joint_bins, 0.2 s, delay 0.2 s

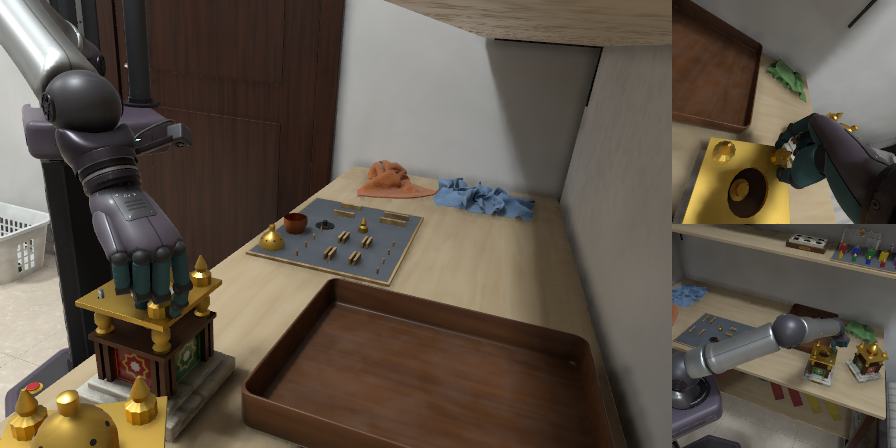R joints 25 64 41 64 -41 29 0, 759 -7 169, 0 0 -100, 97 26 0, 13, tips 5 26 125, 25 65 126, 7 44 70, -10 40 63, -22 41 56. Torso joints 735. Camera 1263 -112 472, -77 52 -37, 53 84 8

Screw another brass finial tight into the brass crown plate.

128 128 128 128 128 128 128 0 135 135 126 124 120 125 128 128 128 128 128 128 128 128 128 128
